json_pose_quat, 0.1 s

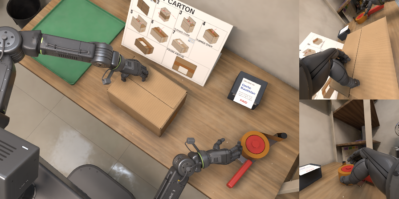R 570 -368 104, 87 -9 -48, 18 -86 48, 48, tips 12 9 104, 17 70 106, 4 70 105, -10 70 102, -23 72 92. L 552 66 136, 0 -1 -100, -65 76 -1, 61, tips 12 -2 104, 17 -74 105, 3 -77 105, -11 -78 102, -23 -79 90. Base. Camera 192 -275 1182, 29 21 -93, 59 -81 0
{"right": {"position": [0.570, -0.368, 0.104], "rotation": [0.171, 0.835, 0.205, 0.481], "gripper": 0.048, "thumb": [0.012, 0.009, 0.104], "index": [0.017, 0.070, 0.106], "middle": [0.004, 0.070, 0.105], "ring": [-0.010, 0.070, 0.102], "little": [-0.023, 0.072, 0.092]}, "left": {"position": [0.552, 0.066, 0.136], "rotation": [0.000, 0.346, -0.938, 0.006], "gripper": 0.061, "thumb": [0.012, -0.002, 0.104], "index": [0.017, -0.074, 0.105], "middle": [0.003, -0.077, 0.105], "ring": [-0.011, -0.078, 0.102], "little": [-0.023, -0.079, 0.090]}, "base": [0.000, 0.000, 0.000]}

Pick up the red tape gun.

{"right": {"position": [0.554, -0.427, 0.092], "rotation": [0.114, 0.887, 0.045, 0.445], "gripper": 0.049, "middle": [0.004, 0.069, 0.105], "little": [-0.024, 0.071, 0.092]}, "left": {"position": [0.552, 0.066, 0.126], "rotation": [0.002, 0.346, -0.938, 0.001], "gripper": 0.062, "thumb": [0.013, -0.003, 0.104], "index": [0.017, -0.077, 0.105], "little": [-0.023, -0.079, 0.091]}}
